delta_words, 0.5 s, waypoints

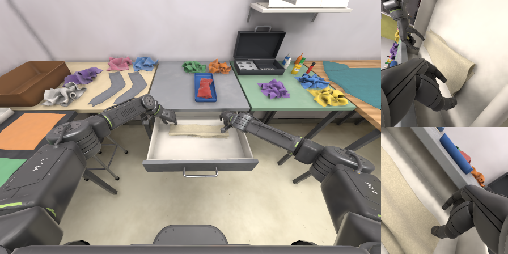R 181 556 510, 0 97 26, -26 -25 93, 25, tips 12 12 105, 13 63 105, 5 37 63, -8 34 55, -18 33 50. L -110 557 510, 0 94 34, -99 -5 13, 22, tips 13 -15 104, 13 -64 105, 5 -37 62, -8 -34 55, -18 -33 50. Base. Head 0 49. Camera 1268, 0 75 66, 100 0 0

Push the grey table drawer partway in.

R right 3 up 67 near 46 tipaway 3 ccw 12 tipright 4 close 4t500504500i500499501m500500499r500500500l500500500 L left 10 up 66 near 22 tipaway 0t500500500i500499500m500500500r500500499l500500500 B500500500
